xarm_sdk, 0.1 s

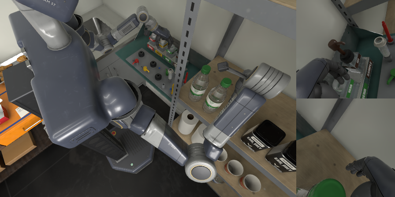R 493 -356 1230, 0 0 -100, 94 34 0, 96, tips 15 -12 123, 21 106 124, 4 106 125, -13 107 122, -28 104 102. L 536 163 1068, 2 0 -100, -78 63 -2, 50, tips 15 -14 125, 24 -80 126, 6 -79 125, -10 -40 63, -21 -39 58. Base. Camera 59 -432 1744, 23 43 -87, 82 -57 -7
right.set_servo_cartesian([492.6, -356.0, 1230.3, -179.8, 0.0, 109.7])
right.set_gripper_position(850)
right.move_thumb(14.9, -12.0, 123.1)
right.move_index(21.1, 105.6, 124.2)
right.move_middle(3.9, 106.3, 125.3)
right.move_ring(-12.6, 106.7, 121.6)
right.move_little(-28.1, 104.4, 102.2)
left.set_servo_cartesian([536.2, 162.5, 1067.8, -178.8, 0.8, -129.0])
left.set_gripper_position(445)
left.move_thumb(14.9, -14.2, 124.6)
left.move_index(23.9, -79.7, 125.7)
left.move_middle(6.4, -79.3, 125.3)
left.move_ring(-9.7, -39.6, 63.3)
left.move_little(-21.3, -38.7, 57.7)
base.move(0.0, 0.0, 0.0)

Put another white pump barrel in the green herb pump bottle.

right.set_servo_cartesian([493.0, -356.0, 1230.1, -179.7, 0.0, 109.6])
left.set_servo_cartesian([511.7, 117.8, 1068.3, -179.3, 0.5, -127.0])
left.move_thumb(15.0, -14.3, 124.7)
left.move_index(23.8, -79.8, 125.7)
left.move_middle(6.6, -79.4, 125.4)
left.move_ring(-9.7, -39.6, 65.3)
left.move_little(-20.8, -38.8, 58.5)
base.move(0.1, 0.0, 0.0)
